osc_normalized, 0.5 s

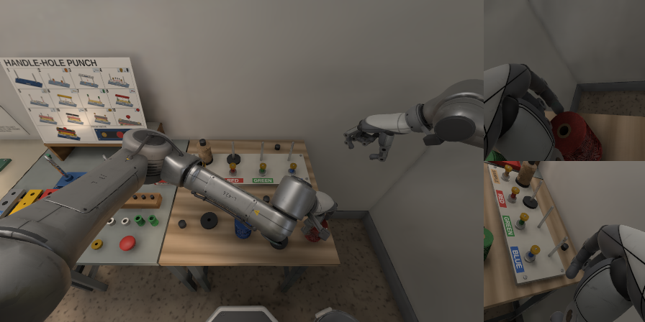R 546 -350 224, 0 0 -100, 71 70 0, 28, tips 15 20 123, 17 81 124, 7 47 80, -11 43 71. L 394 -228 75, -12 -8 -99, -58 82 0, 42, tips 12 -11 130, 16 -91 131, 7 -47 80, -11 -43 71. Base. Head 0 48. Camera 134 -3 650, 67 0 -74, 0 -100 0

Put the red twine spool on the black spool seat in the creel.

[0.000, 0.000, 0.000, 0.000, 0.000, 0.000, 0.45, 0.000, 0.000, 0.000, 0.000, 0.000, 0.000, 0.000, 0.000, 0.000, 0.000, 0.000, 0.000, 0.002, 0.000, -0.021, 0.000, 0.000, 0.000, 0.32, 0.007, -0.042, -0.034, -0.003, 0.029, -0.033, 0.000, 0.000, 0.000, 0.000, 0.000, 0.000, 0.000, 0.000, 0.000, 0.000, 0.000]
